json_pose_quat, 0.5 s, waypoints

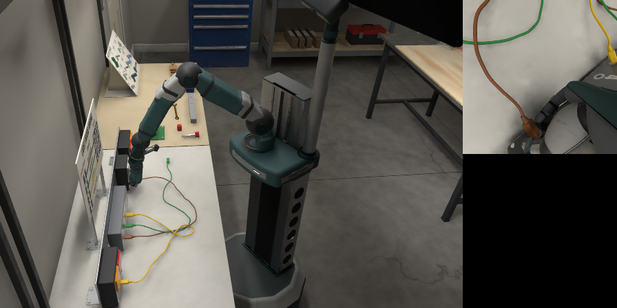R 477 -344 49, -2 -69 -72, 41 65 -64, 18, tips 16 24 124, 15 70 125, 7 44 68. Base. Camera 1075 1021 1256, -52 -61 -59, -78 63 4
{"arm": {"position": [0.477, -0.344, 0.049], "rotation": [0.067, 0.199, 0.906, -0.368], "gripper": 0.018, "thumb": [0.016, 0.024, 0.124], "index": [0.015, 0.070, 0.125], "middle": [0.007, 0.044, 0.068]}, "base": [0.000, 0.000, 0.000]}

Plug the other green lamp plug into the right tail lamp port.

{"arm": {"position": [0.461, -0.323, 0.075], "rotation": [0.074, 0.232, 0.898, -0.366], "gripper": 0.019, "thumb": [0.016, 0.023, 0.124], "index": [0.015, 0.071, 0.125], "middle": [0.006, 0.044, 0.074]}}
